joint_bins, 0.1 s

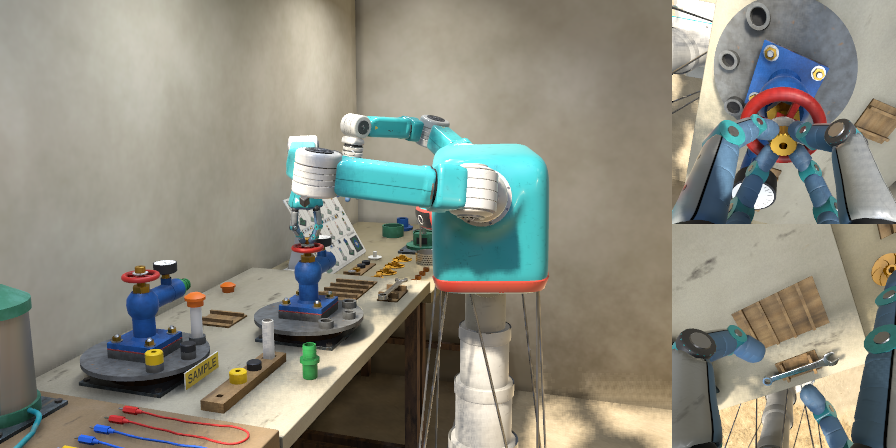R joints 71 94 -53 121 -78 89 39, 386 -378 274, 13 1 -99, -98 -13 -13, 43, tips 0 -28 111, 92 0 112, 0 28 112, -96 0 108. L joints 95 33 -70 93 -81 93 134, 430 45 241, -1 0 -100, 58 82 -1, 16, tips 0 14 122, 15 0 122, 0 -15 122, -15 0 122. Torso joints 451. Base. Camera 101 1750 605, 15 -97 -19, -99 -15 -2

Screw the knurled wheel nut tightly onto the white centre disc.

128 128 128 128 128 128 128 86 128 128 128 128 128 128 128 128 128 128 128 128 127 127 130 128 127 130 87 2 128 128 128 128 128 128 128 128 128 128 128 128 128 128 128 128
